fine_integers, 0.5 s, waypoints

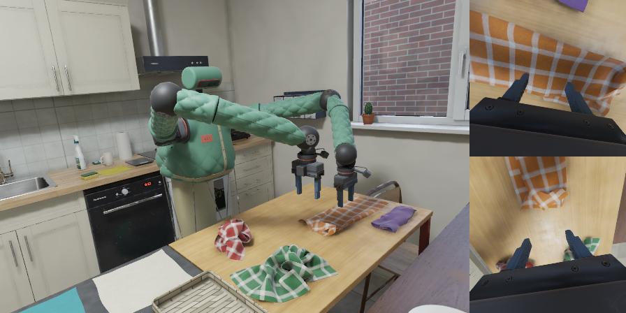R 836 -56 302, 0 0 -100, 100 4 0, 68. L 840 190 192, 0 0 -100, 3 -100 0, 73. Base. Camera 1498 -898 707, -77 60 -23, 63 78 -8
83565,-5630,30165,21772,22635,-30,6847,83963,18969,19215,-31382,-400,43,7250,0,0,0

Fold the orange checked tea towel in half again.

83538,-5646,30194,21773,22636,-22,6847,84362,18570,14870,-31393,-527,34,7250,-1,0,0
